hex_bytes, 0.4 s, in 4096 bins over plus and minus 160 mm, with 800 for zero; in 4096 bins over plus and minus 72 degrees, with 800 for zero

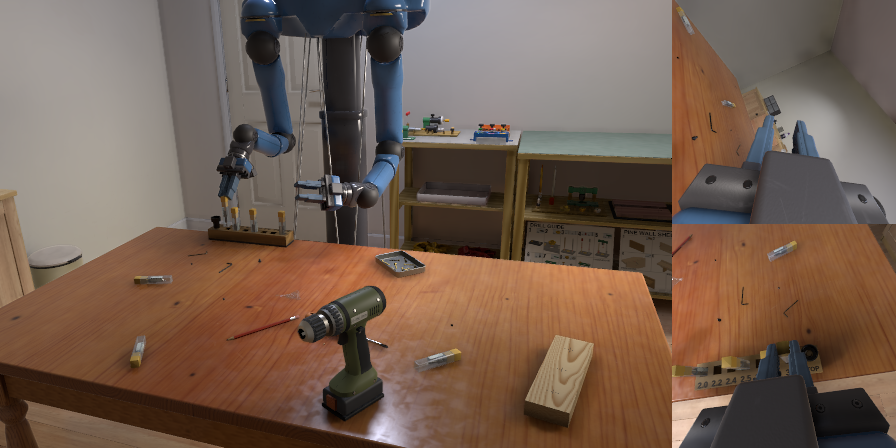R -360 474 1696, -23 71 -66, -94 1 34, 16. L -117 428 1548, -86 -23 -45, -7 -82 56, 28. Base. Camera 1367, -1 32 95, 100 3 0

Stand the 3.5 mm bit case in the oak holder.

77D7F7882800800800DF3800800800800800800B47800800800
